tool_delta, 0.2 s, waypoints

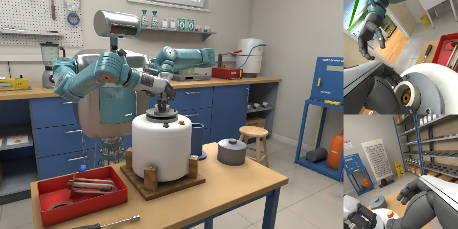R -34 153 836, 20 58 79, 97 0 -24, 45, tips 15 17 124, 21 77 126, 4 77 125. L -35 223 973, 1 100 0, -2 0 100, 52, tips 15 -12 124, 22 -79 125, 4 -79 125. Base. Camera 1243, 1 26 97, 100 -3 0

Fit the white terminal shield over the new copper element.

R500500500500500500501t500500500m500500500 L500500505500500500485t502473495i499518497m501511498 B500500500
